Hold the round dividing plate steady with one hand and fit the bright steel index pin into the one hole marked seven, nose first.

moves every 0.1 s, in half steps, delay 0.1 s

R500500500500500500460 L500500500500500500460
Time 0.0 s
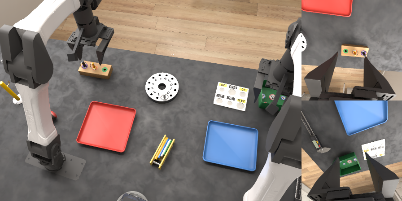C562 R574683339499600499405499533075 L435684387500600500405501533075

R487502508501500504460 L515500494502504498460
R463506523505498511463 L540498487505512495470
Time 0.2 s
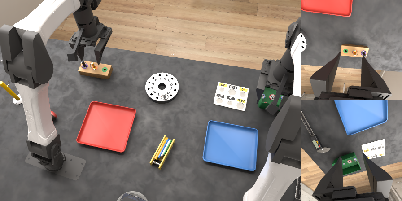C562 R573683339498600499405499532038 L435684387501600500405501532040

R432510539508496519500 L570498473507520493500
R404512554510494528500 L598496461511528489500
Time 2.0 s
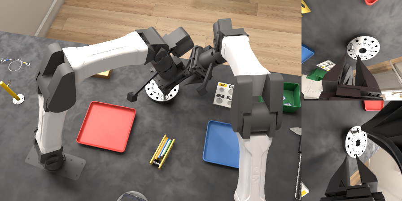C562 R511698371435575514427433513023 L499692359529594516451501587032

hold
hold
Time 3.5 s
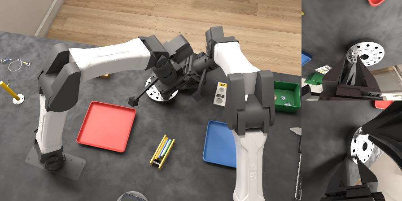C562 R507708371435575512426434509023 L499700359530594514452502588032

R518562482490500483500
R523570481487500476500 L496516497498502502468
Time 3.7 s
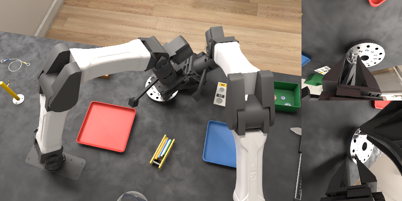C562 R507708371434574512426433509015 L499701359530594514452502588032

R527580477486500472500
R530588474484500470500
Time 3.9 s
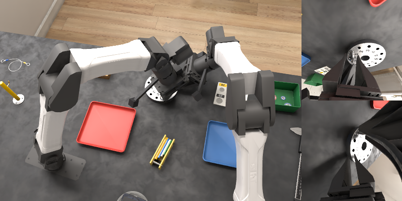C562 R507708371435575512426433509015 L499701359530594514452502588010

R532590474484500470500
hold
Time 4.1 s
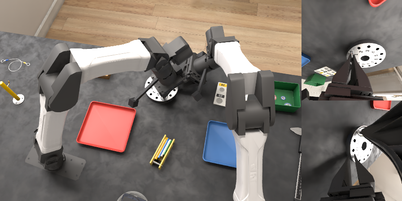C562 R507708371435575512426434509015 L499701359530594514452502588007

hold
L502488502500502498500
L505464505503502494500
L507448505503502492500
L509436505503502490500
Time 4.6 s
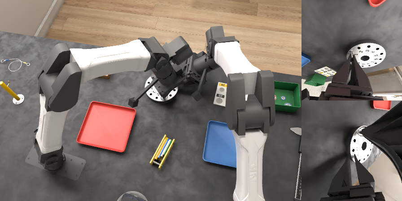C562 R507708371435575512426434509015 L499701359530594514452502588007

L509432505
L507436505503502492500
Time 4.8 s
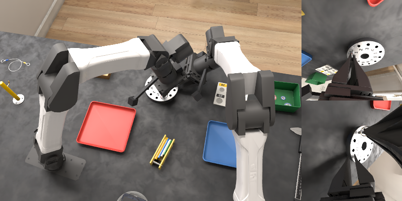C562 R507708371435575512426434509015 L499697359530594514452502588007

L504450503503502496500
L500464500500502498500
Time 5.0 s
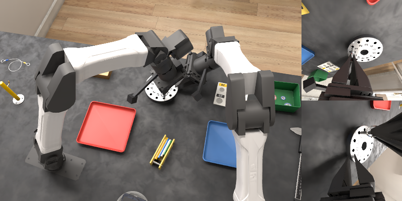C562 R507708371435575512426434509015 L500693359531594515453502588007

hold
hold
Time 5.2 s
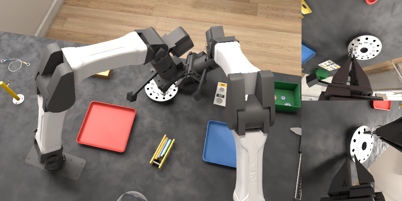C562 R507708371435575512426434509015 L499692359531594514453502588007

hold
L497490522500496498500
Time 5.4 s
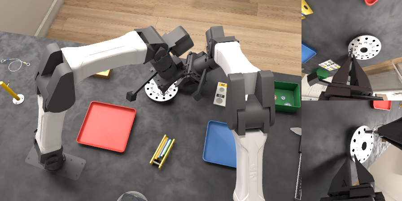C562 R507708371435575512426434509015 L499691359530594514453502588007

L490498545500490500500
L488498573500482500500
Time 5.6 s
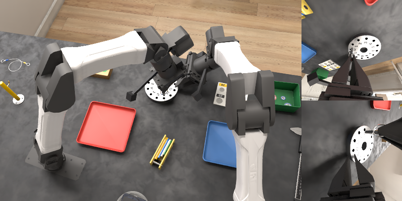C562 R507708371435575512426434509015 L499691359530594514452502588007

L486502593500478500500
L484504605500476500500
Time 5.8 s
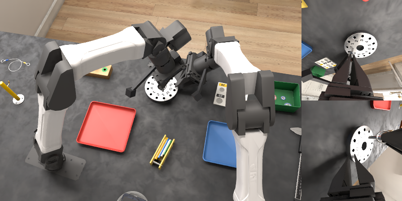C562 R507708371435575512426434509015 L498690367530594517447502585007

L480508604500474500500
L483516582500478500500
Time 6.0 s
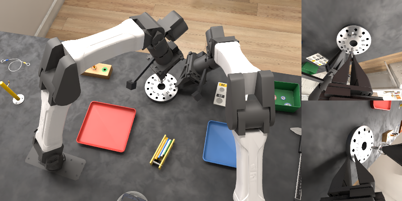C562 R507708371435575512426434509015 L496691376529594519441502581007

L487522555500482500500
L492522531
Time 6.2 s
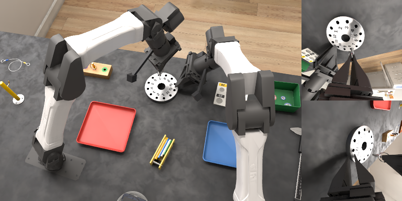C562 R507708371435575512426434509015 L495692382528594521437502577007

L499516520
L502510512
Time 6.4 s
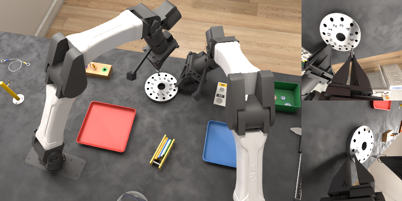C562 R507708371435575512426434509015 L494694384527594521435502576007

hold
hold
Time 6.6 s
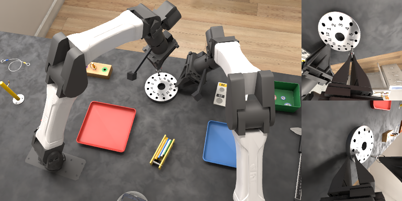C562 R507708371435575512426434509015 L494694384528594521435502576007

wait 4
L503512504500494500500
L505518505498492500500
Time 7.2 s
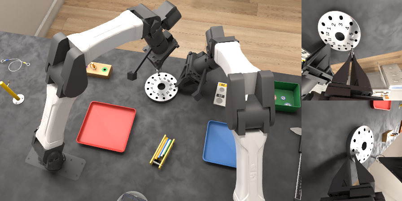C562 R507708371435575512426434509015 L494694384528594522434502575007

L503522504
L500524502497496504500
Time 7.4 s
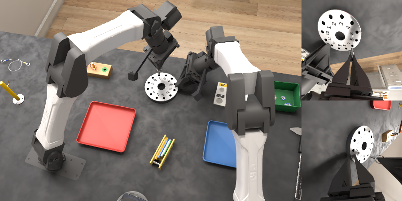C562 R507708371435575512426434509015 L495695384528594522433503574007

L498532500495498505500
L496540499493498507500
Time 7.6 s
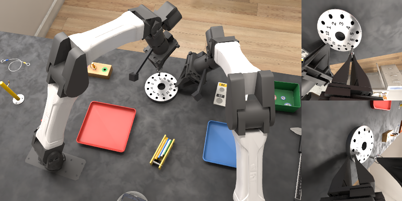C562 R507708371435575512426434509015 L495696384527594521433503574007

L496534499
hold
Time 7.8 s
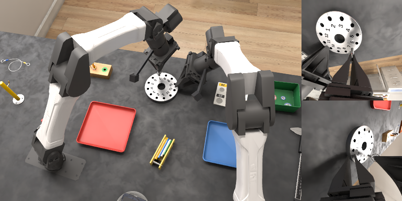C562 R507708371435575512426434509015 L495698384526595520433503574007

hold
L500516500502502502500
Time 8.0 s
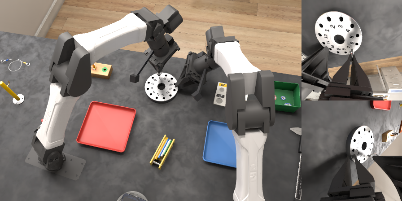C562 R507708371435575512426434509015 L495699384526595519433503574007

L502520498504506503500
L500526500504506503500
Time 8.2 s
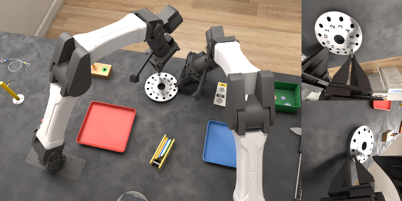C562 R507708371435575512426434509015 L495699384526595520434503575007

L498528498
L491538495499502506500
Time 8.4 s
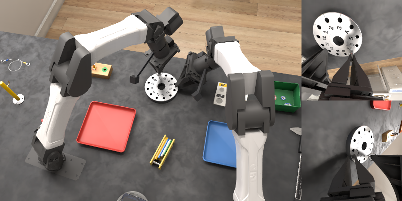C562 R507708371435575512426434509015 L495701384526595520435502576007

L483546490494502511500
L478550485492502513500
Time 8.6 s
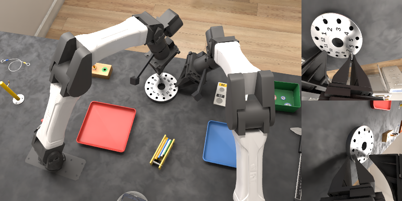C562 R507708371435575512426434509015 L495702384526595520435502576007

L472556480490502517500
hold
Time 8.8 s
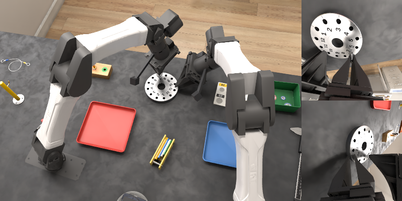C562 R507708371435575512426434509015 L495703383526595520435502576007

hold
L481538487494502511500
R532590474 L491526491497502508525
L493522495499502506500
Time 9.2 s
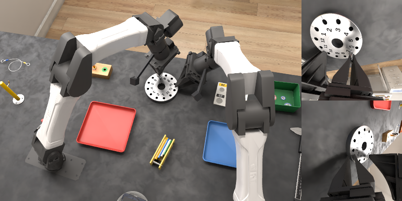C562 R507708371435575512426434509015 L495703383526595520435502576007

R532588474486500472500 L494518497499502504500
R525574479487500476500 L505510491
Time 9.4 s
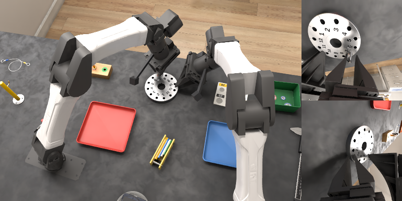C562 R507708371435575512426434509015 L494702384524595522435500576031

R518558484490500481508 L508494489496504499500
R511540489494500487500 L510468489496504497500
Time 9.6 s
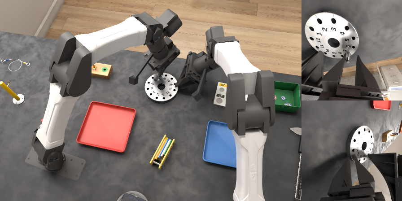C562 R507708371435575512426434509019 L494702385524595522434499576032

R505514493496500497500 L506442489499504496500
R512486498500500500500 L489430476498502498500
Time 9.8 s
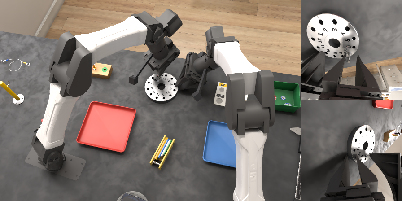C562 R508708372436575513425434509023 L494700384524595520435500576032

R526458501501500504500 L467430457498502500500
R545428498 L453430447501502496500
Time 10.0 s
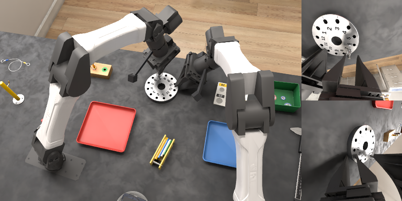C562 R508708371435575512425434510023 L492696382523595519435500576032

R561404500 L445436444503502494500
R567398499 L448454449503502494500
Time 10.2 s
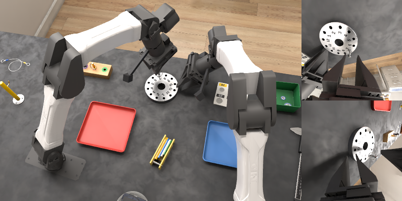C562 R512704370435575510426434511023 L488690378524595520435500576032

R559406496 L461472461
R539432495 L477488475
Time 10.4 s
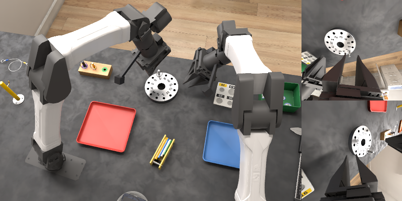C562 R518697370435575511426434511023 L484686374525595521435501576032

L490494485
hold
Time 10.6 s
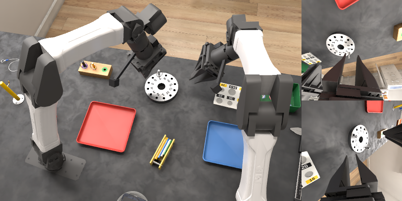C562 R521692369435575512426434510023 L482686372525595520435501576032

R504482503
hold
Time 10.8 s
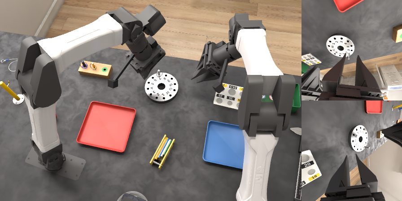C562 R521692369435575512426434511023 L481686372524595520435501576032

hold
hold
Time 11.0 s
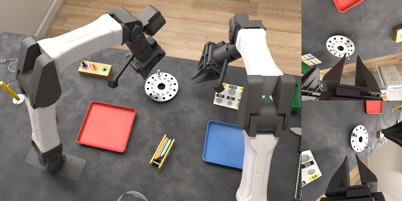C562 R522692369435575512426434511023 L481686372524595520435501576032

hold
hold
